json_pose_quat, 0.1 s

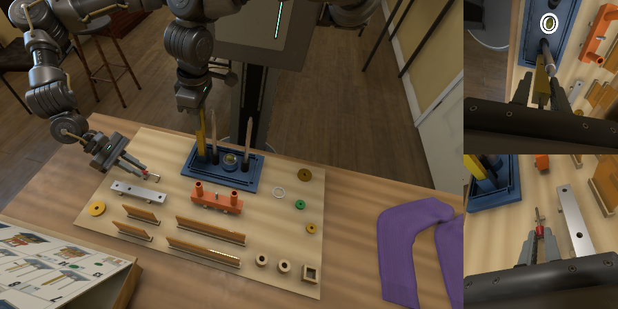R 521 -227 843, 0 77 -64, 100 0 0, 13. L 416 -65 997, 0 1 -100, 100 0 0, 30. Base. Camera 829 128 1442, -59 -14 -80, -26 96 2
{"right": {"position": [0.521, -0.227, 0.843], "rotation": [0.300, -0.641, -0.641, -0.297], "gripper": 0.013}, "left": {"position": [0.416, -0.065, 0.997], "rotation": [0.002, -0.706, -0.708, -0.002], "gripper": 0.030}, "base": [0.000, 0.000, 0.000]}

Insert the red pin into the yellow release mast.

{"right": {"position": [0.520, -0.227, 0.851], "gripper": 0.011}, "left": {"rotation": [0.001, -0.706, -0.708, -0.002]}}
